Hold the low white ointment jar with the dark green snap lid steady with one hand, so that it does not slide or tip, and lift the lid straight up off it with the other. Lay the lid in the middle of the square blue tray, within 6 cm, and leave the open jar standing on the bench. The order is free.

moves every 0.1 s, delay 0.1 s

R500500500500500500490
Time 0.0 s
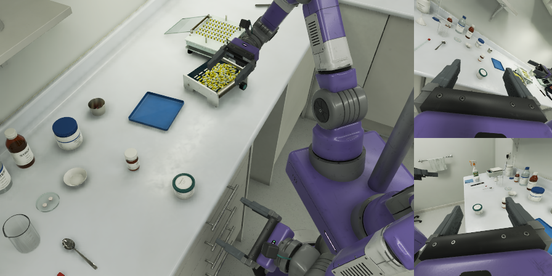C548 R511699493438519424422493562094e569628498 L511700367426518564554460574094e588623324

R497503493502501498500 L497505506499501500500
R493507481504501496500 L493512515497504501500
R488511468506502494500 L488519524494506502500
R484515459508503492500 L484525531493508503500
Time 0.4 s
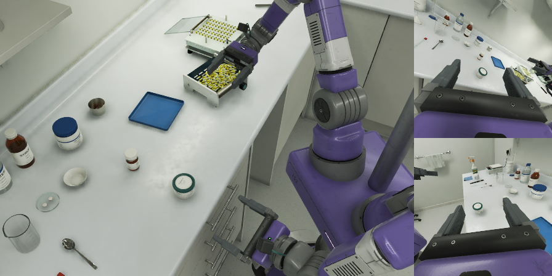C548 R509701488438524426423494563084e569627496 L509704372428519567557463573094e584624324

R483518455510503490500 L483529536492509503500
R483520455510503490500 L483531537492509503500
R483522456509503490500 L484531536492509504500
R482524458509503490500 L484531535492509504500
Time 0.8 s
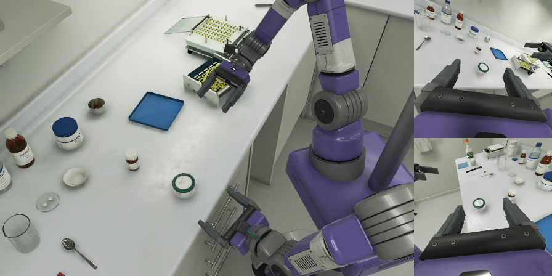C548 R501709469439542433425496566084e569621487 L502716387436524573569474568094e568633327

R482526459510504490500 L484532534492509504500
R483529460510504490500 L485533534492510504500
R484533463509504490500 L486534533493510504500
R484536467509504490500 L486535532493510504500
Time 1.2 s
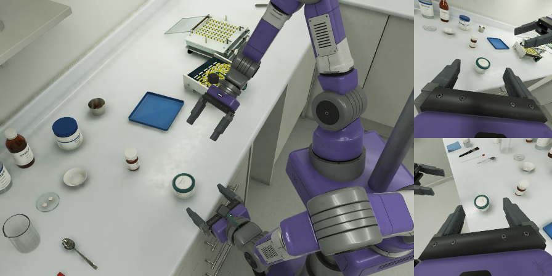C548 R493721451443560443428498569084e565620484 L495730402446529579579487559094e552644333

R486537473509504490500 L487535528493509504500
R489536479508503491500 L489532524494508504500
R492531485506502492500 L492526518495506503500
R495525491505502494500 L494520513496505503500
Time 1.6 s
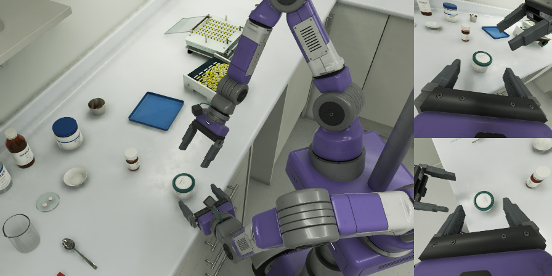C548 R487737440451573453431500572084e551628486 L490745414455533583587497549094e541657342

R497515497503502497500 L496513507
R498506499
R499501501 L500500500500500500500
hold
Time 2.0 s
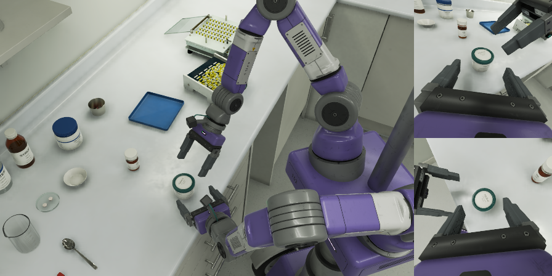C548 R486742438453577457432500574084e543631484 L489749417457534583589500546094e538662345

L500500500
hold
R499501499 L499503502
R496506496 L494511511
R492513493 L488521522
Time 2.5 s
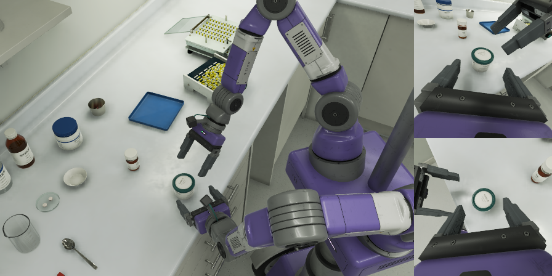C548 R486742438453577457432500574084e543631484 L489750417457534583589500546094e538662345

R488520490 L484526530
R487522489 L483525532e489528526
R489519490 L486519527e492522525
R492514491 L490512521
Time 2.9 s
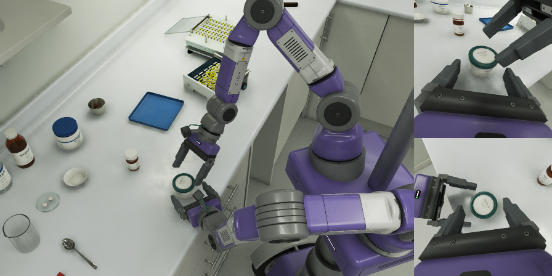C548 R481750434453577457432500574084e534637480 L483760429457534583589500546094e533674354

R494510494 L493506514
R496507496 L495503508
L497501503
hold
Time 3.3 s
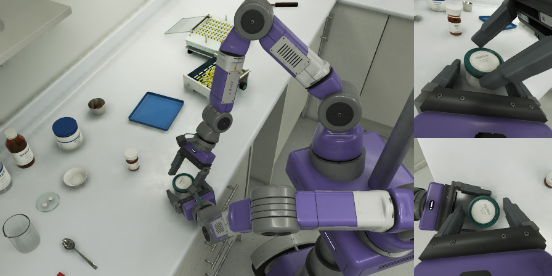C548 R478755432453577457432500574084e529641477 L479763435457534583589500546094e532678360

hold
hold
R500500500500500500460 L500500500500500500460
R500500500500500500460 L500500500500500500460
R500500500500500500460 L500500500500500500460
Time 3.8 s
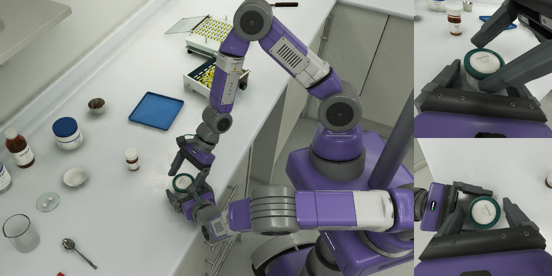C548 R478755431453577457432500574084e529641477 L479763436457534583589500546094e532679360

hold
R500500500500500500460
R500500500500500500490 L500500500500500500460
R500500500500500500490 L500500500500500500460
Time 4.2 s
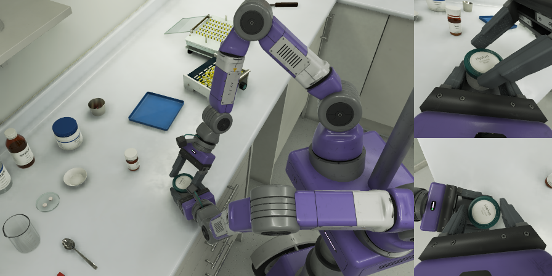C548 R479755431453577457432500574071e529641477 L479763435457534583589500546062e532679360

R499500500500500500490 L501500500500500500490
L501501500500500500490
R499499500 L501503500500500500490
R499498500 L501506500
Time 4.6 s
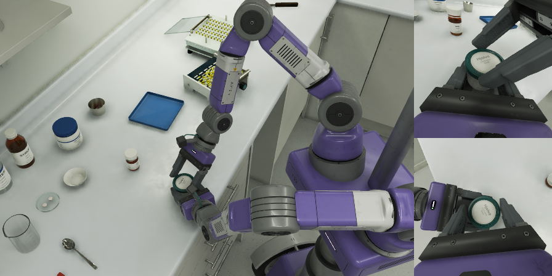C548 R479755431453577457432500574071e529641477 L479763436456534583589500546062e532679360

R499496500 L501508500
R499493500 L501510500
R500491500
R500493500
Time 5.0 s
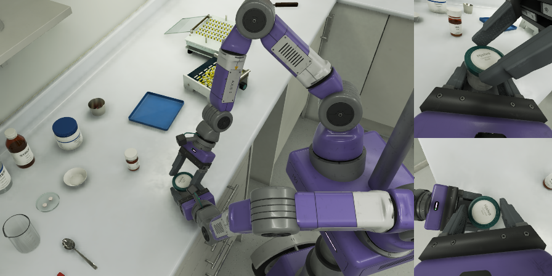C548 R479753431453577457432500574071e530640477 L479763436456533584589500546062e532680360

R499491501
R500488501e510492505
R500483500e513490506 L502508500
R499480500e516488506 L502506500
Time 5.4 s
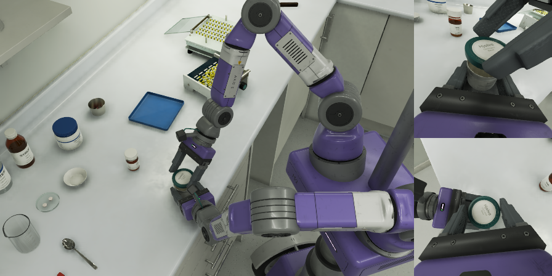C548 R479748431453577457432500574071e533637478 L479763436456533584589500546062e532680360

R499479500e516488505 L502503499
R500482500e514490505 L502502500
R500489500e508495503 L501501500
Re502499502
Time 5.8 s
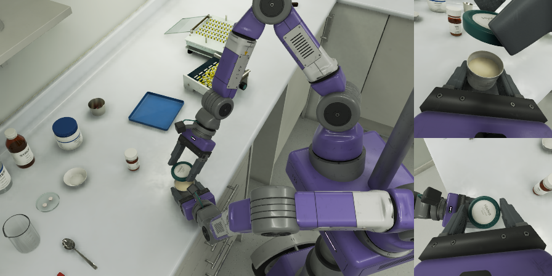C548 R479740431453577457432500574071e540632480 L479763436456534583589500546062e532679360

hold
hold
R495499514500504500500 L500501499499500500533
R490497529500508500500
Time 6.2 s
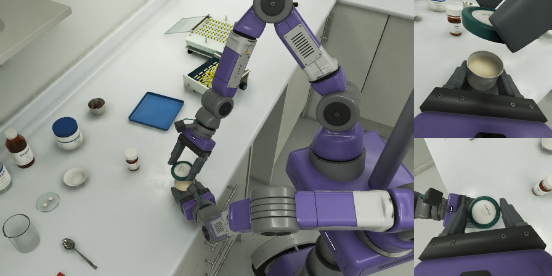C548 R478739432453577457433500574071e540632481 L479763436457534583589500546062e532679360

R485496543500510500500 L500501500
R482495551500512500500
R481496555500514500500
R482498555500514500500
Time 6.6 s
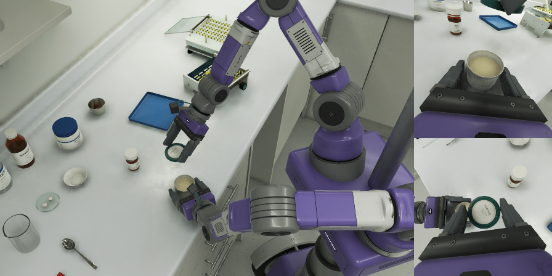C548 R472737451447577466446500584071e545633489 L479764436457535583589500546086e532679360

R482499555500514500500
R481500556500514500500 L500499499
R481502556500514500500 L502497495
R482504556500514500500 L506493488
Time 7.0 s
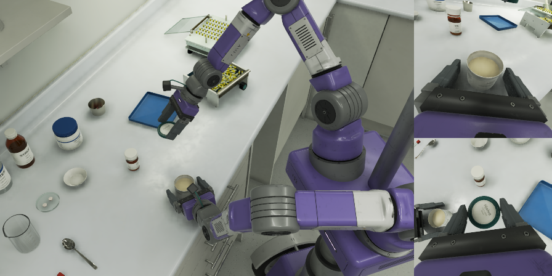C548 R464737475441577477464500593071e551639500 L480763435457535583589500546094e532678360

R482506555500514500500e500514511 L510488481
R483508554500514501500e496513507 L513483475
R483511553501514501500e493517508 L516477471
R484516554501514500500e490521508 L517474468
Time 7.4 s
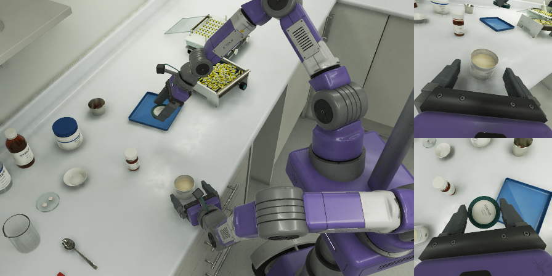C548 R457740499437577490485501599071e552646506 L484757426456535583589500547094e534672354

R484523550500514500500 L516475470
R485529545500513500500 L514478474
R489532535501510500500 L510482481
R493532523501506500500 L507487486
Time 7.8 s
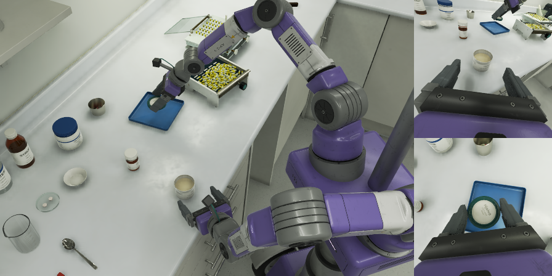C548 R451751520437577502504501600071e547657510 L490747414456535583588500547094e539660345

R496528512 L504493492
R498522506500501500500
R499515502
R499509500
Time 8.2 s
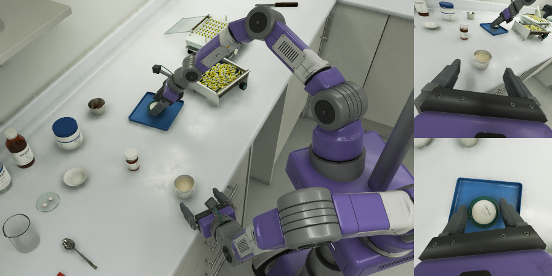C548 R449762525437577505508500600071e543667511 L492744411456535583589500546094e542656342

hold
R500501499
hold
hold
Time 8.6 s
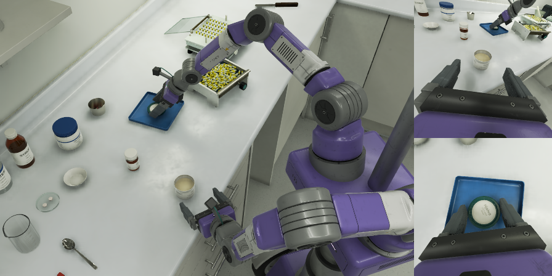C548 R449764525437577505508500600071e542669511 L492744411457535583589500546094e542656342

R500500500500500500523
hold
hold
hold
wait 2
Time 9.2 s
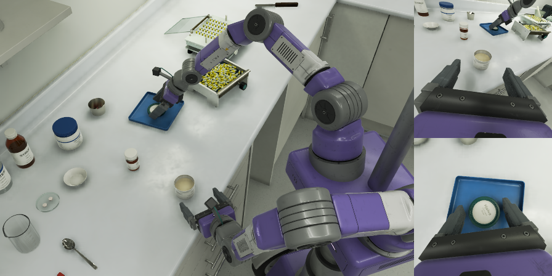C548 R449764524437577505508500600089e542669511 L492744411457535583589500546094e542656342

R501498500
R503489500
R505477500
R509464500 L501500500
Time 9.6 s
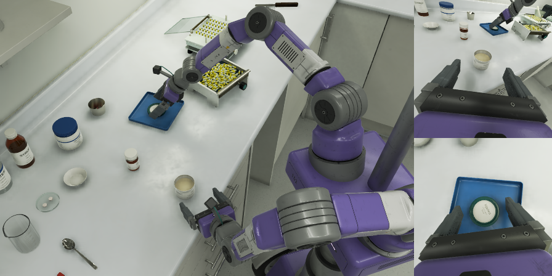C548 R450760525437577505508500600094e542667511 L492744411457535583589500546094e542656342

R513456499
R515457499
R514464498
R512473499
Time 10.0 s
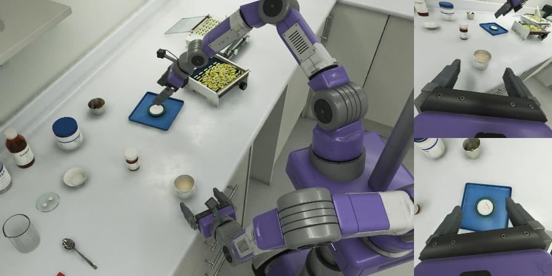C548 R456743524437577505508500600094e551654511 L492744411457535583589500546094e542656342

R509480499
R505490500
R501497500
hold
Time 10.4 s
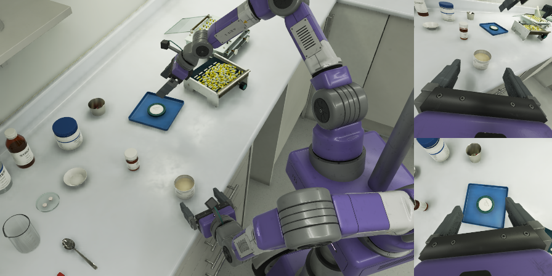C548 R459736524437577505508500600094e557648510 L492744411457535583589500546094e542656342

hold
hold
hold
hold
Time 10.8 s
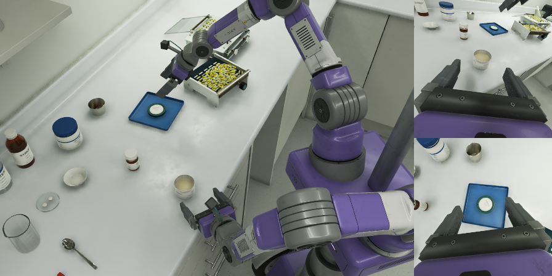C548 R459736524437577505508500600094e557648511 L492744411457535583589500546094e542656342

hold
hold
hold
hold
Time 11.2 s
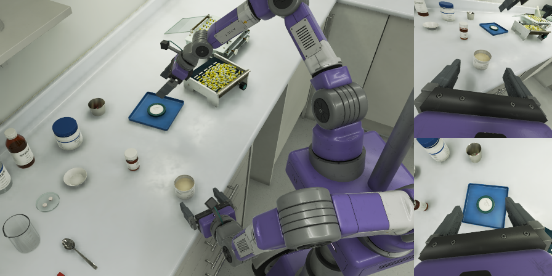C548 R459736524437577505508500600094e557648511 L492744411457535583589500546094e542656342

done
